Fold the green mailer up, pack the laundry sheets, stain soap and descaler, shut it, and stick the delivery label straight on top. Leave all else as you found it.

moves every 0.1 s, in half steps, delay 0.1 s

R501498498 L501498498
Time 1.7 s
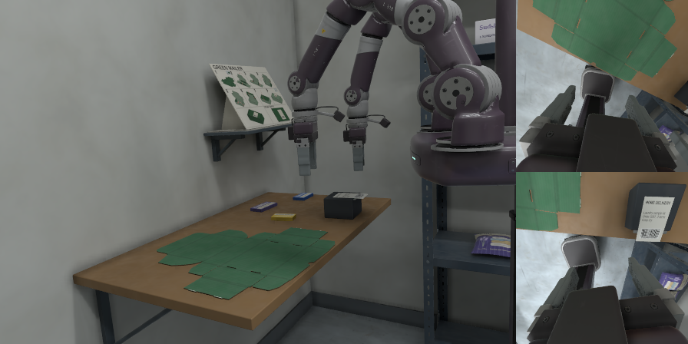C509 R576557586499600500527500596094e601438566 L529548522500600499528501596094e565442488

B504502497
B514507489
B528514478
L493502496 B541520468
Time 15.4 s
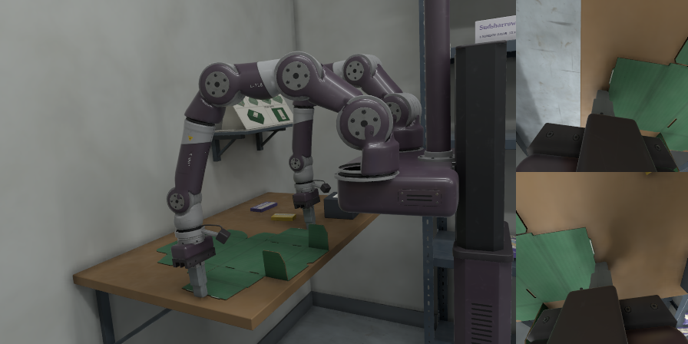C509 R534607589508599495557500582000e544484581 L457608477508600494557501582000e482488473

R497462491508498494500 L512462508492500506500
R494458487516498489500 L515460511484502511500
R491460484520496485500 L516462514478502514500
R489466482522496484500 L516466516478502514500
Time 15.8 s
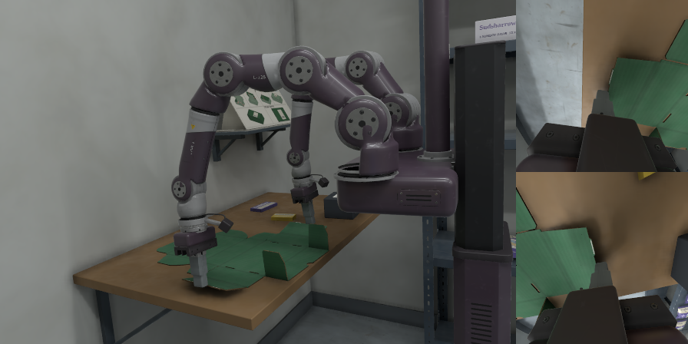C509 R534601588513599501556492582000e544478576 L458602478503599487557509582000e486482476

R487472483520498485500 L517470518481502513500
R490478486513498492500 L514478515489502509500
R507502511496500505500 L495504490505500497500
R526526534480502515500 L476526465520500485500
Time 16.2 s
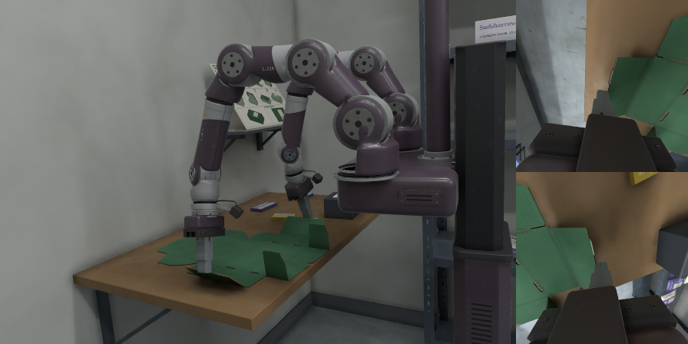C509 R532594586523596515553475581000e542475566 L460595480493596473556526579000e492478483

R523526531483502513500 L475526466519500487500
R510508514
R504498501
hold
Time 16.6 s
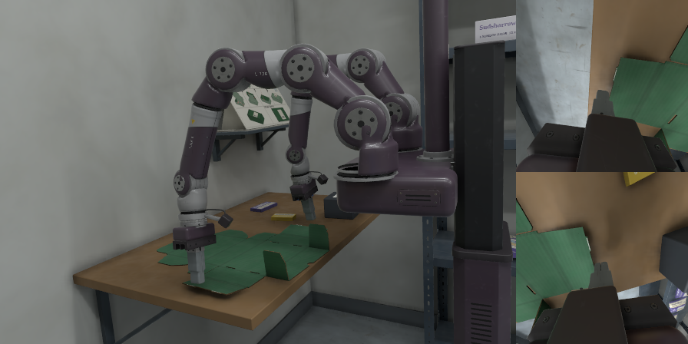C509 R535599591516598506555486582000e545477575 L456600476500598483557514581000e486481476

hold
hold
hold
L503498499
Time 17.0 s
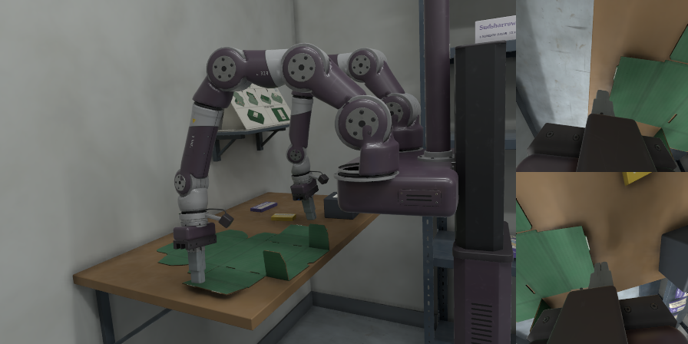C509 R535598591516599506555486582000e545477575 L457599475500599483557514581000e486480476

hold
hold
L502498501
hold
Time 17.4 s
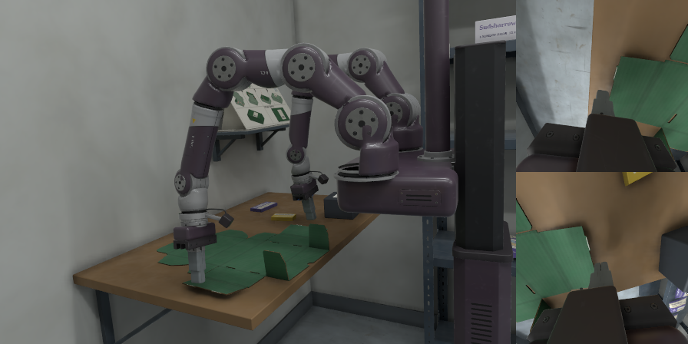C509 R535598591516599506555486582000e545477575 L457599475500599483557514581000e486480476

R501516496490500505500 L502516501506498494500
R499548496477502513500 L504546501518496485500
R496554494478502516500 L507554504522496484500
R492532493489500509500 L508532509513498492500
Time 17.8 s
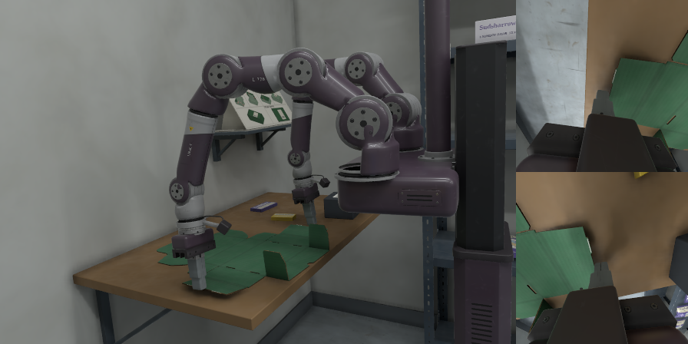C509 R535603590513599498556494583000e544480579 L457604476505599488557507582000e484484475

R493498489 L511498510
R496474488 L511472510
R493462483 L516462514
R486458478 L519460519
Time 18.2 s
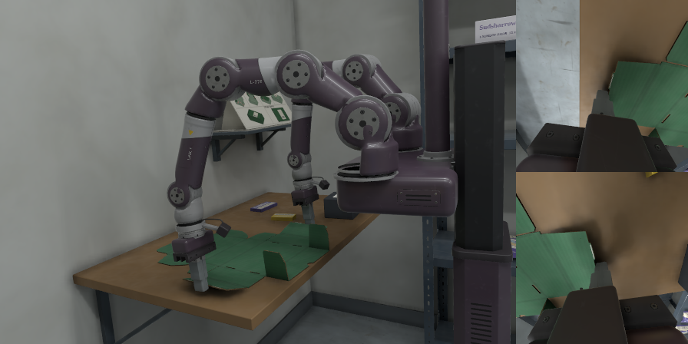C509 R533604589509599494556500583000e544481581 L458604478508599494556501583000e483485474

R482462473 L523462527501498498500
R478466465 L528466535
R472474459494500504500 L532476542506498496500
R468484451489502509500 L537486548511498491500
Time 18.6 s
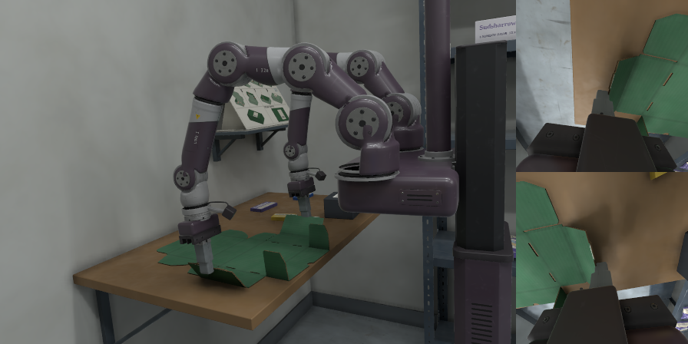C509 R530595583509599494556500583000e544474575 L462596483508599494556500583000e487478477

R465494448482502511500 L538494551517498487500
R465498448478502514500 L538498551522498484500
R484496473484502511500 L520496523516498489500
R518490523494500504500 L486490474505498497500
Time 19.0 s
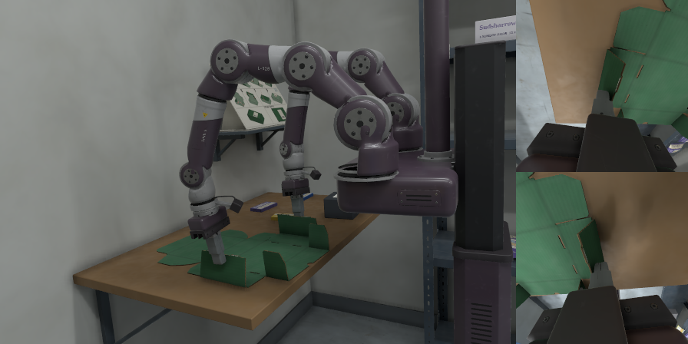C509 R523594573501598482557514581000e543473572 L469595493517598506555486583000e489476479

R538476555505500497500 L463476446497500503500
R537460559513500494500 L459460446490502509500
R503462547515498494500 L456462481489502513500
R453484539515498499500 L447482531491500514500
